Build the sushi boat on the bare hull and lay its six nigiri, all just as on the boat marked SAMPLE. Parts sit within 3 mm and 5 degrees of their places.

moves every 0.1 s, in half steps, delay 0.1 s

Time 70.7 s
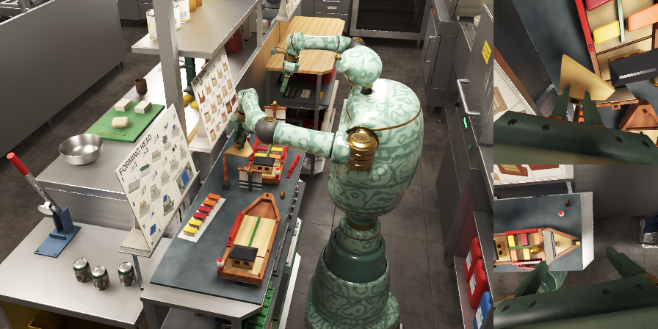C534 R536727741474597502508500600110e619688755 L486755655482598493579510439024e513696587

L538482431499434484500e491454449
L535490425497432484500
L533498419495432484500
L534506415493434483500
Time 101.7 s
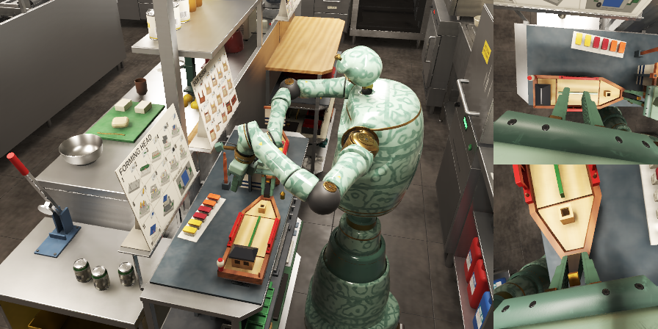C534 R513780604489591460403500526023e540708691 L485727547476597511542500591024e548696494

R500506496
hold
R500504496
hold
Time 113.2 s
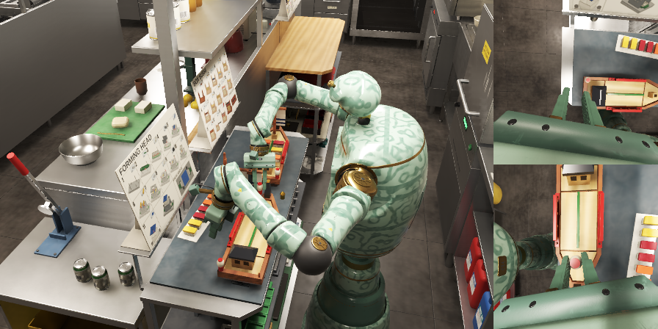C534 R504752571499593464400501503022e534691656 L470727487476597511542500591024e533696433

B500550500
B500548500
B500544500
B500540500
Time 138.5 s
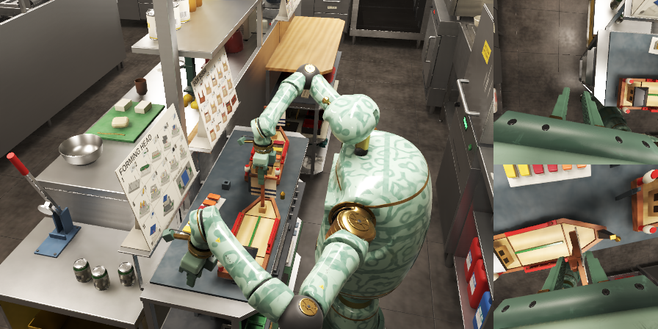C534 R509747584499600500526501597042e551671639 L460727449476597511542500591024e523695395

R502496499
R502476499
R504452503
R511436519497502502500
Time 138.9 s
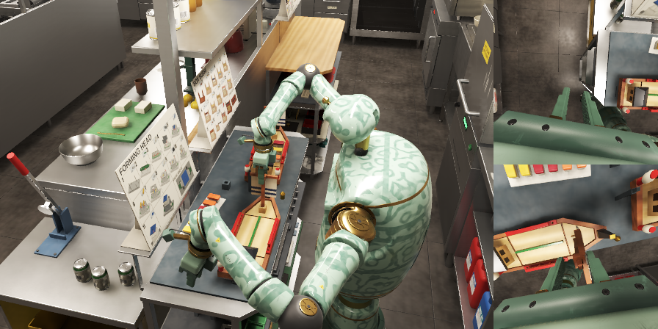C534 R509744584499600500526501597042e553668639 L460727449476597511542500591024e523696395

R519438538492506502500
R535484563485512502500
R549534580479516500500
R556574579481520499500
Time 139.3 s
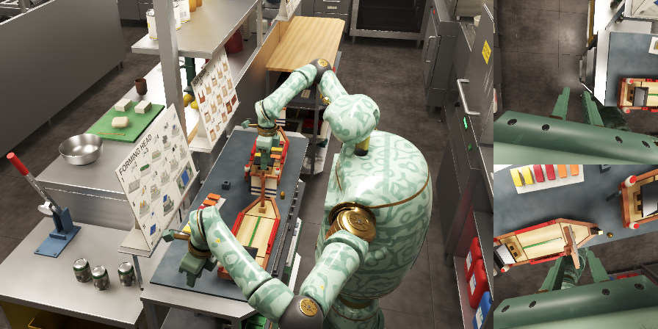C534 R513735591497600493531507595042e565670646 L460727449476597511542500591024e523695395

R553592566489524497500
R549602555497528495500e565588530
R544606546505532493500e548578521
R535598542512534493500e527554512
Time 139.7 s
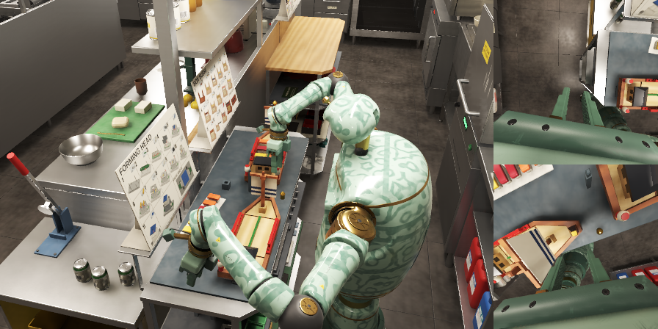C534 R525757607497599485549515586042e586693658 L460727449476597511542500591024e523696395

R526590538515534494500e511538503
R517584534515532494500e498530501
R509574529513530495500e491528500
R506556522511524499500e487520498
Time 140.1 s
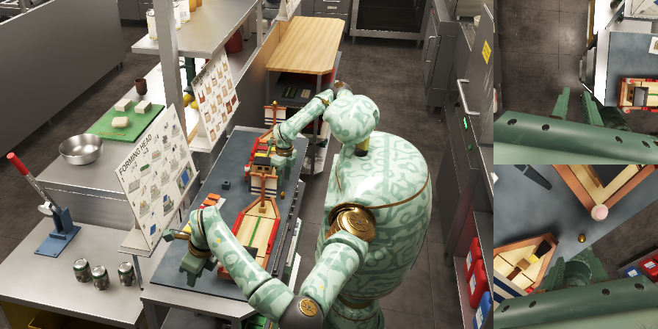C534 R530774615499600494568505574042e587699658 L460727449476597511542500591024e523696395

R503542514509518500500e488512500
R501522506504510500500e493508499
hold
hold
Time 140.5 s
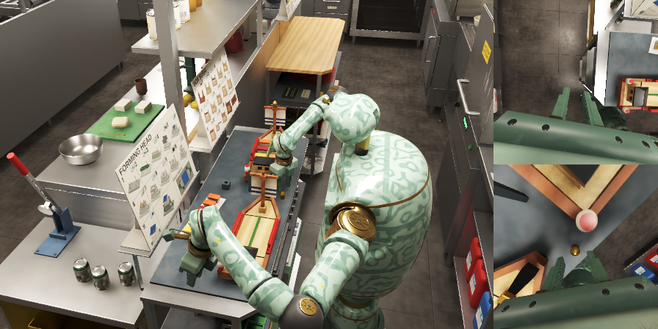C534 R530784618500600500577500564042e584702658 L460727449476597511542500591024e523695395

hold
R498512501
R498528501
R498536501
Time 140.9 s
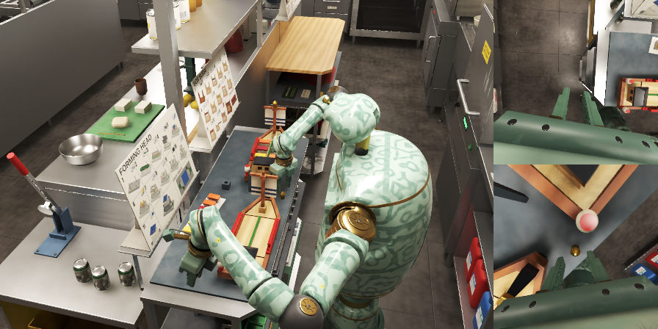C534 R530786618500600500577500564042e583703658 L460727449476597511542500591024e523695395

R500536500
R502530499
R500522500
R500510500
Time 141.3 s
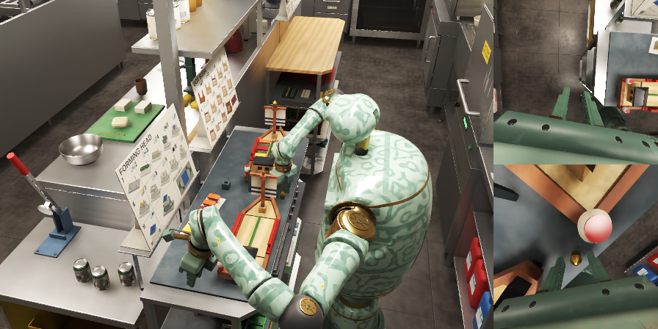C534 R530792618500600500577500564042e581705658 L460727449476597511542500591024e523695395

hold
hold
R502500499500500500460
R502500499500500500460
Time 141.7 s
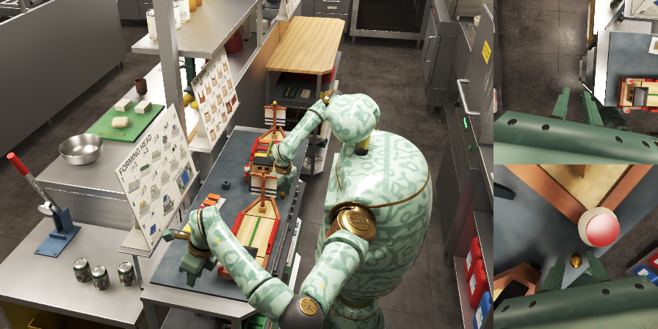C534 R530794618500600500577500564035e580705657 L460727449476597511542500591024e523695395

R500500500500500500465
hold
hold
hold
R502488499
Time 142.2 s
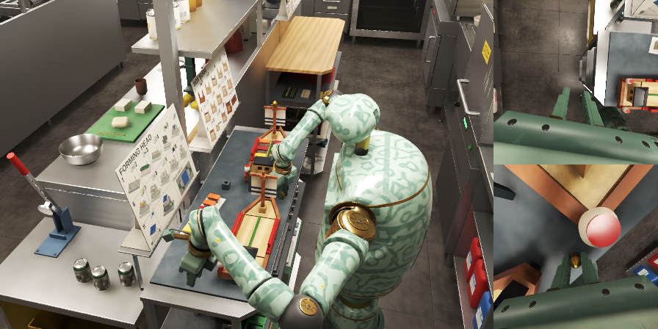C534 R530794618500600500577500564020e580706657 L460727449476597511542500591024e523695395

R500470500
R499444498
R496420493499498498500
R494400485499496498500
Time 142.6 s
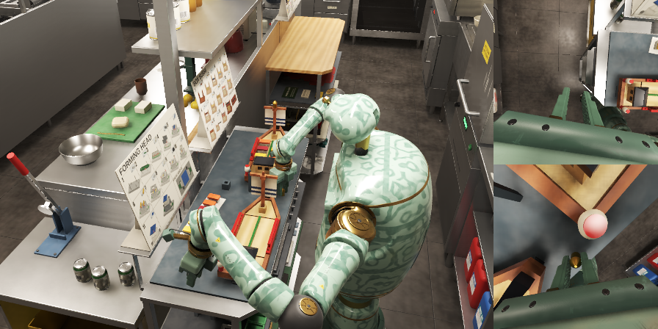C534 R530787618500600500577500564020e583704658 L460727449476597511542500591024e523695395

R488386475499494498500
R482378464496492497500e479450496 Le501500502
R479378454495488496500
R472380447494486497500
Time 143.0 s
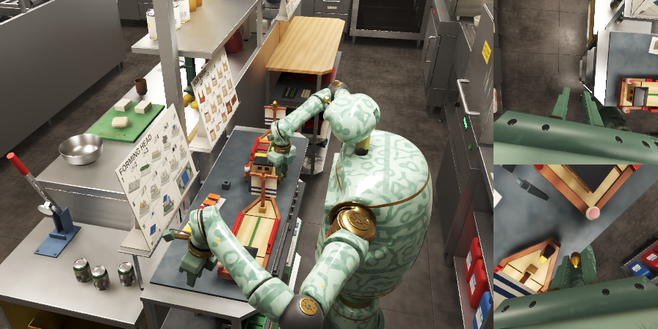C534 R527764613500600498574501567020e583696658 L460727449476597511542500591024e523695395

R469384441494484497500
R460392433496488497500
R453410423502496499500
R448436419505502502500
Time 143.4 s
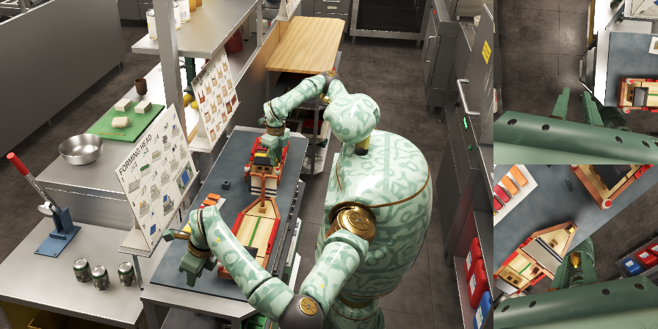C534 R519737599502600496567502574020e567678650 L460727450476597511542500591024e523695395

R448464424506506503500
R461492442505506504500
R476516465502504503500
R489522485
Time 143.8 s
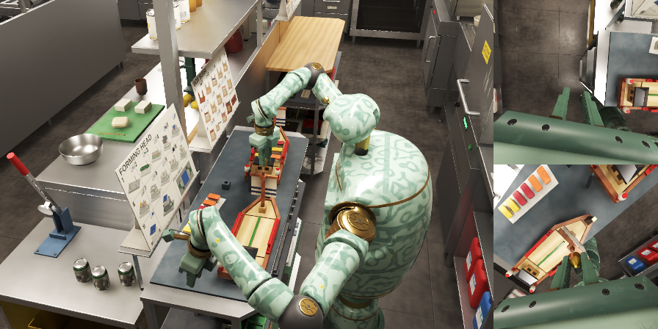C534 R510731586501600500569499572020e555670641 L460727449476597511542500591024e523695395

R498512497
hold
R502500499
hold
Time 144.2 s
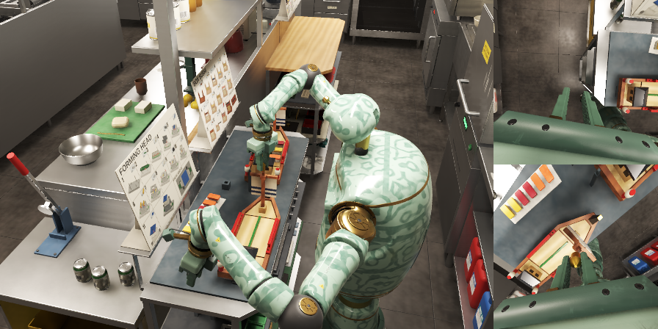C534 R509734584500600500570500571020e553671640 L460727449476597511542500591024e523695395

hold
hold
R502502503
R504504507
R505506509
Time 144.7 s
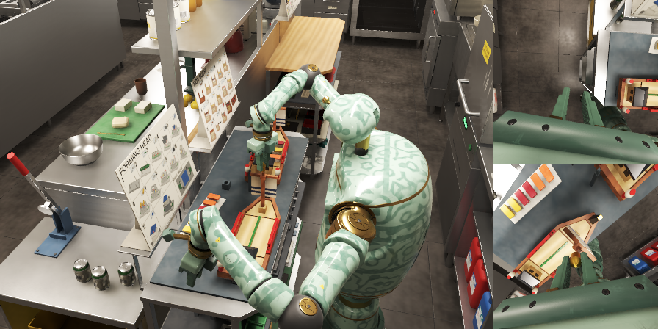C534 R509734584500600500570500571020e553672640 L460727449476597511542500591024e523695395

R505506509503500501500
R504508507
R502508503
R501508502
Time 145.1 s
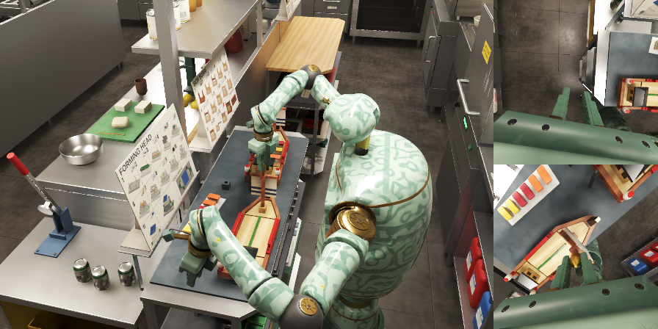C534 R510736586500600501570499571020e554673642 L460727449476597511542500591024e523695395

R501506502
R500506500
R500508500
R501508497
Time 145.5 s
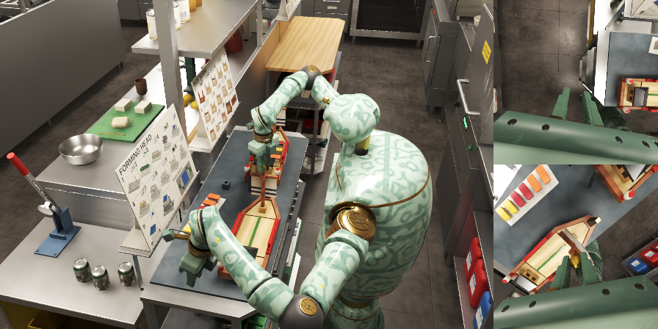C534 R510737586500600501570499571020e553673642 L460727449476597511542500591024e523695395

R500506496
R499504494503500501500
R500502491504500500500
R500502491
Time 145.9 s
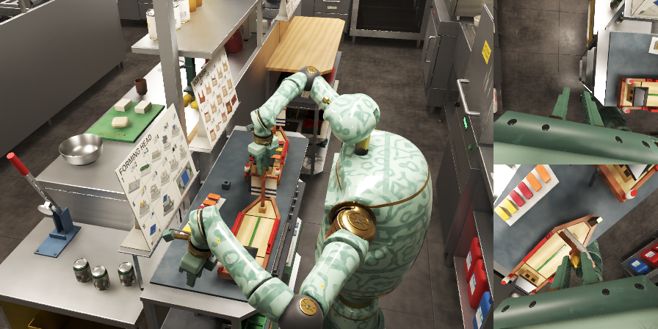C534 R509739585500600502570499571020e552674641 L460727449476597511542500591024e523695395

R498502492502500499500
R498504492503500498500
R500504491
R500502491503502501500
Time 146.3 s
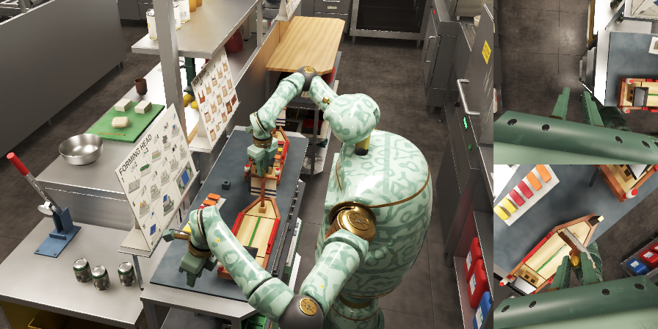C534 R509740583501600505570496572020e549672638 L460727449476597511542500591024e523695395

R498502492503502501500
R498502492504500500500
R498502492
R499502494502500499500
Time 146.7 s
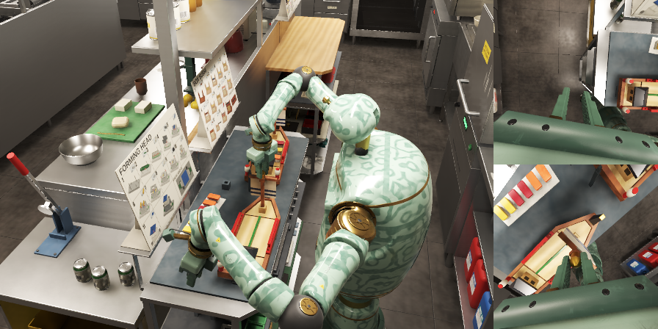C534 R508740581501600507570494571020e547672636 L460727449476597511542500591024e523695395

R502502499498500501500
R503500505497500502500
R504500507496500500500
R504500507496500500500
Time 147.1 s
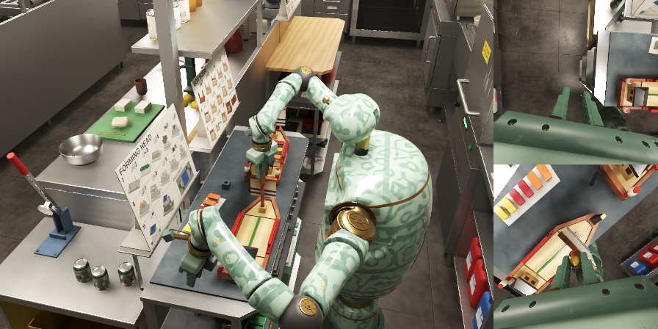C534 R508740581501600507570495571020e547672636 L460727449476597511542500591024e523695395

R502500508496500500500
R502500508496500500500
R503500505497500502500
R503500505497500502500
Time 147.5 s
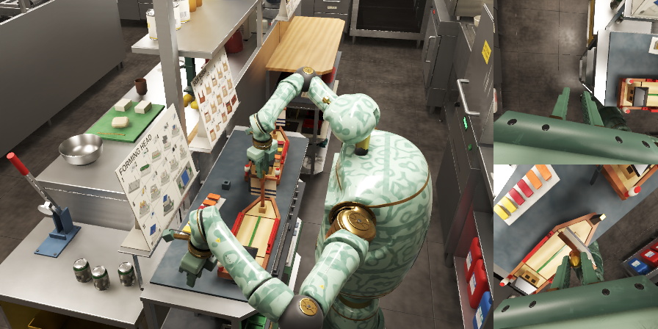C534 R509740583500600503570498571020e549674639 L460727449476597511542500591024e523695395

hold
hold
hold
R500500500500500500516
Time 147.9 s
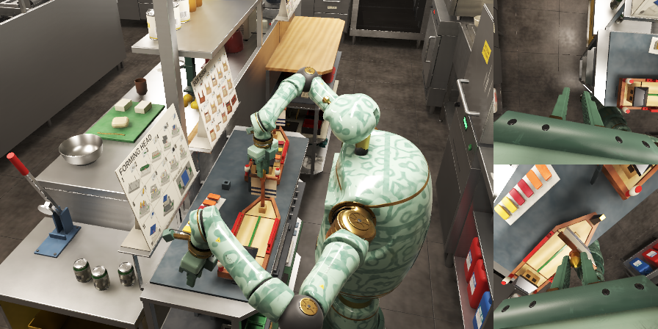C534 R509740583500600501570499571020e551674640 L460727449476597511542500591024e523695395

hold
hold
hold
R502492499
R502474499
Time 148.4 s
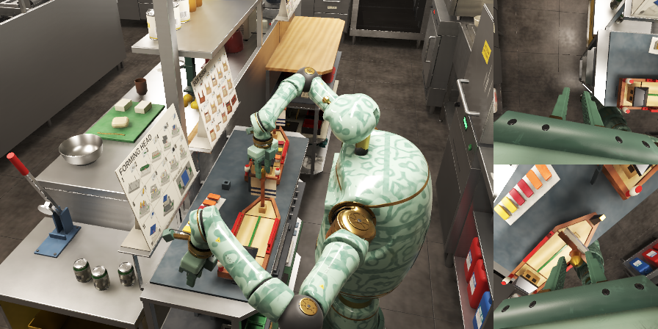C534 R509740583500600501570499571036e551674640 L460727449476597511542500591024e523695395

R502460499
R502452499
R500458500
R500476500
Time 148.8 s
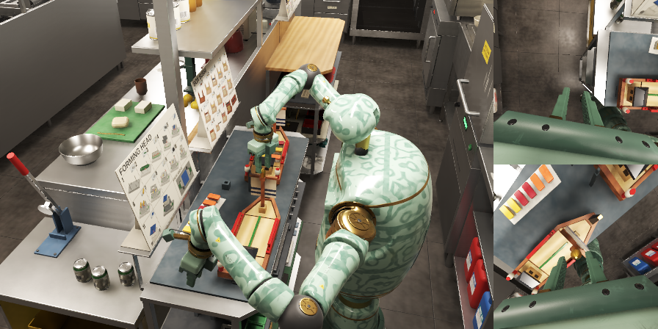C534 R509732583499600501570500571036e553669639 L460727449476597511542500591024e523695395

hold
hold
R485504513504494503496
R465508524506488506500
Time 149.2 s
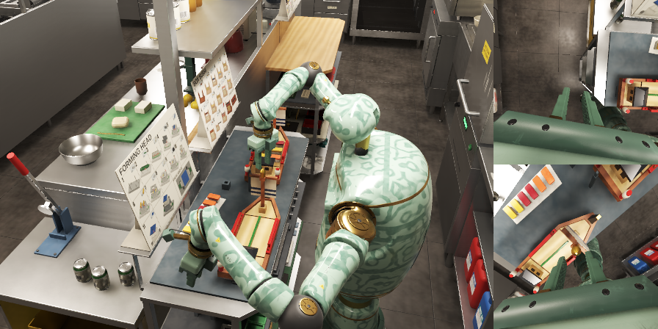C534 R509730583499600502570499571036e553669639 L460727449476597511542500591024e523695395

R445522533508486507500
R431538536510486506500
R421556535511484508500
R417570533511484508500
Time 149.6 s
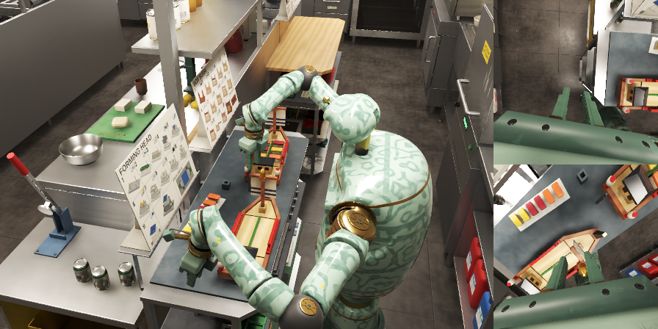C534 R496737591495600508562497578032e547676638 L460727449476597511542500591024e523695395

R420578529509484509500
R420584524508484509500
R422590521506484510500
R425592517504486511500
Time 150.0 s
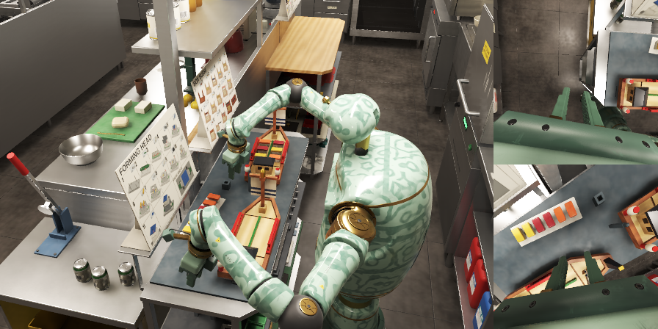C534 R478754597489599513553495585032e538689635 L460727449476597511542500591024e523695395

R431590516503486514500
R437584515502484515500
R449574515500484516500
R459562514499486514500
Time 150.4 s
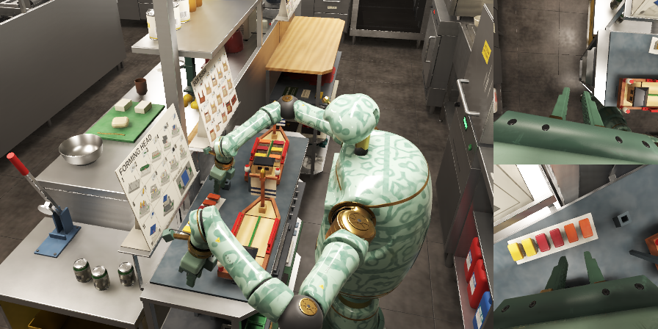C534 R464773600480597513543497590032e533703632 L460727449476597511542500591024e523695395

R472548511500488512500
R483536507500492509500
R491520505501496506500
hold
